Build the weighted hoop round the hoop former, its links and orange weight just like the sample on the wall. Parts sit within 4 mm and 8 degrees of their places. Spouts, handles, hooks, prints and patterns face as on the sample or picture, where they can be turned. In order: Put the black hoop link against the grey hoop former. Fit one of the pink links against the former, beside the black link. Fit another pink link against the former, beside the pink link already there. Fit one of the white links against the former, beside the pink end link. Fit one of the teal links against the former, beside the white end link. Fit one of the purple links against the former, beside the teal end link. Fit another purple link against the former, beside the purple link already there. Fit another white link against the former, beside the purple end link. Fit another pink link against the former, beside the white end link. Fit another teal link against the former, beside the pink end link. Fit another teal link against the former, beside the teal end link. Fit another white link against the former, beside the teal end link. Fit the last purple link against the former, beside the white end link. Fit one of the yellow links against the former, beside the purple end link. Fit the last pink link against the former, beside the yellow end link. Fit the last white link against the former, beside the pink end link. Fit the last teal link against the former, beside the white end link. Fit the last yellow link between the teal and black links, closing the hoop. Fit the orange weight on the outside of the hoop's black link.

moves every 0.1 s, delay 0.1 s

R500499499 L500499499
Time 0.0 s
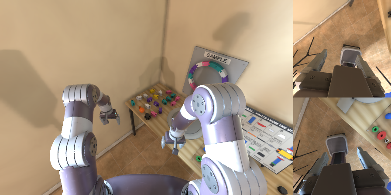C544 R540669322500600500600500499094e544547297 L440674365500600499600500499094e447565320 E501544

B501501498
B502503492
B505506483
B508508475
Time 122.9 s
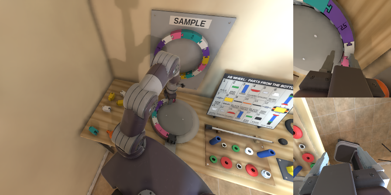C554 R617666219500600500474500403094e596542221 L541677372500600501482499598046e516563336 E540554

L445491491499507500500
L438494489500508500500
L436496486500508501500
L437498485500508501500
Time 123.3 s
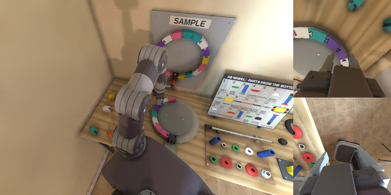C554 R617666219500600500474500403094e596542221 L517673368501600500493500600046e502556334 E540554

L438499483500508501500
L438499480500508502500
L439499478500508502500
L440500476500508501500
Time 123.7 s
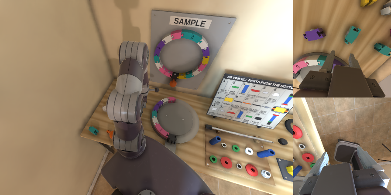C554 R617666219500600500474500403094e596542221 L495673361501600501503499600046e491553331 E540554

L441500474500508501500
L442500473499509502500
L443500471499509502500
L444500468499508502500
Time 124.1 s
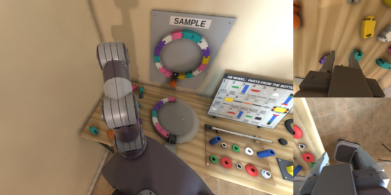C554 R617666219500600500474500403094e596542221 L471673351501600501515499599046e476551326 E540554

L444499466500508502500
L445500464499508501500
L446500463499508501500
L448500462499508502500
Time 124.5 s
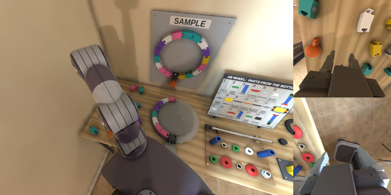C554 R617666219500600500474500403094e596542221 L445673335502600501529499596046e457551316 E540554

L452501461499508502500
L458503464499507502500
L466505470499505501500
L474507476499504501500
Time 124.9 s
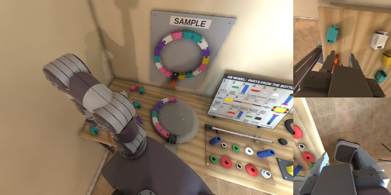C554 R617665220500600500474500403094e596542221 L426674320501600501539498592046e447553306 E540554

L483507484499503501500
L490506491
L496503496
hold
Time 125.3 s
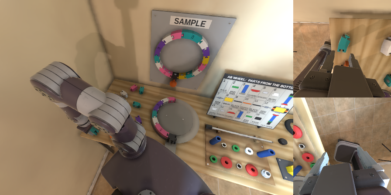C554 R617665219500600500474500403094e596542221 L420677314501600501542499591046e443555304 E540554

hold
hold
hold
hold
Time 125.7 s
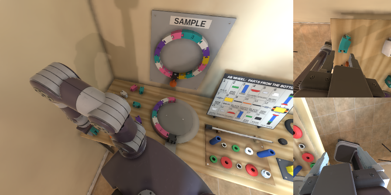C554 R617665219500600500474500403094e596542221 L420677314500600500542499591046e443555304 E540554

L501500501
hold
hold
L500506500
L499512500500501500500
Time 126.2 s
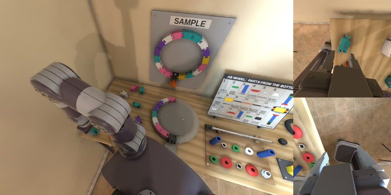C554 R617666219500600500474500403094e596542221 L420678315500600500542500591046e442556305 E540554

L499516500
L501516500
L501513501
L501509500
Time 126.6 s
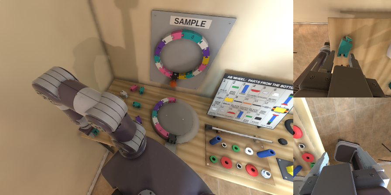C554 R617665219500600500474500403094e597542221 L420685315501600500543499590046e438561306 E540554

L500505500
L500501500
hold
hold
L500499500500500500460
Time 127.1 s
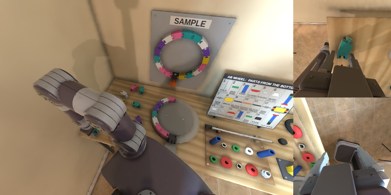C554 R617665219500600500474500403094e596542221 L420686315500600500543499590046e437562307 E540554

L500499500500500500460
L500500500500500501465
hold
L501500500500500500500
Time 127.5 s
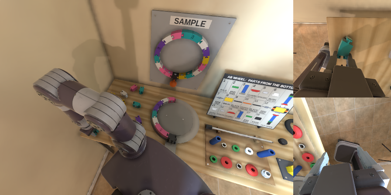C554 R617665219500600500474500403094e596542221 L420686315500600500543500590031e438562307 E540554

hold
L500498500
L500491500
L500482500
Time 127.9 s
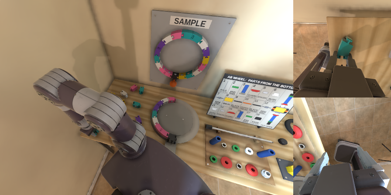C554 R617665219500600500474500403094e596542221 L420685315500600500543500591031e438561306 E540554

L502474501
L504470502500502500500
L511473506500507500500
L521479510499512500500
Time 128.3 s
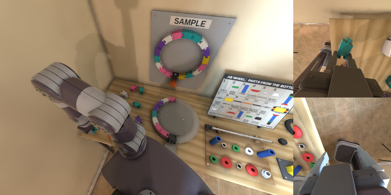C554 R617665219500600500474500403094e596542221 L421674315499600501545500589031e446552304 E540554

L534486516499520500500
L545491522500526499500
L554496526500531499500
L560499528500534499500
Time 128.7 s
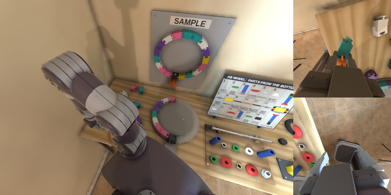C554 R617665219500600500474500403094e596542221 L436669323499600499570501571031e458547309 E540554

L562500529501536499500
L563500529501536498500
L563500530500536498500
L563500530500536498500
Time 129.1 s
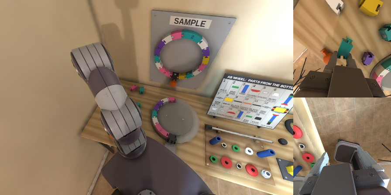C554 R617666219500600500474500403094e596542221 L462669334499600499596502527031e474546317 E540554

L563500529501536498500
L563500528501536498500
L563500529500536498500
L563500529500536498500
